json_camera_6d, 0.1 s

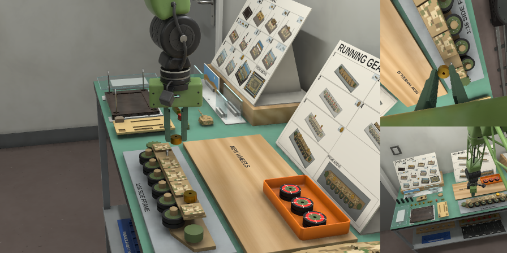R -31 31 1203, 0 92 39, -100 3 -6, 24. Base. Camera 580, 0 -92 -39
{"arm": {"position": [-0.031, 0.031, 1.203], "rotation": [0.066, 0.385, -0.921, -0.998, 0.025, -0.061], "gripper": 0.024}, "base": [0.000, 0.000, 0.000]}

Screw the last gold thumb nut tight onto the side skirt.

{"arm": {"position": [-0.046, 0.036, 1.207], "rotation": [0.213, 0.378, -0.901, -0.977, 0.074, -0.199], "gripper": 0.000}, "base": [0.000, 0.000, 0.000]}
